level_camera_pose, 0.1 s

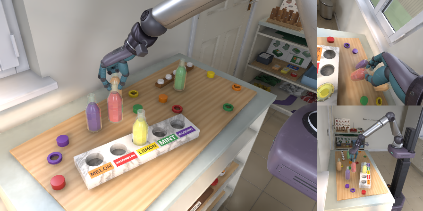R -109 445 681, 0 100 1, -100 0 0, 16, tips 15 32 124, 24 62 125, 6 63 125, -10 40 57, -21 40 52. Base. Camera 1491, 4 60 80, 100 -7 0
R473611420500600501400500500016t500500500i500500500m500500500r500500500l500500500 B500500500

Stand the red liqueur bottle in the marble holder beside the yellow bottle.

R476608405500600500400500500001t502520493i498490497m500491496r500501499l500500499
